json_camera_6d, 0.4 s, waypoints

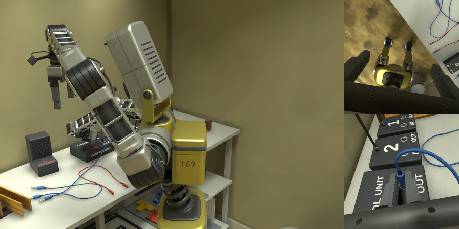R -385 118 1930, 49 22 84, 82 20 -53, 13. L -351 -49 1166, 0 93 36, 8 -36 93, 110. Base. Camera 1688, 0 -94 -35
{"right": {"position": [-0.385, 0.118, 1.930], "rotation": [0.290, -0.954, 0.081, 0.822, 0.205, -0.531], "gripper": 0.013}, "left": {"position": [-0.351, -0.049, 1.166], "rotation": [-0.997, -0.025, 0.073, 0.077, -0.355, 0.932], "gripper": 0.110}, "base": [0.000, 0.000, 0.000]}

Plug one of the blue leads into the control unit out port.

{"right": {"position": [-0.385, 0.143, 1.939], "rotation": [0.295, -0.950, 0.099, 0.823, 0.200, -0.531], "gripper": 0.000}, "left": {"position": [-0.351, -0.049, 1.167], "rotation": [-0.997, -0.024, 0.073, 0.077, -0.354, 0.932], "gripper": 0.110}, "base": [-0.001, 0.000, 0.000]}
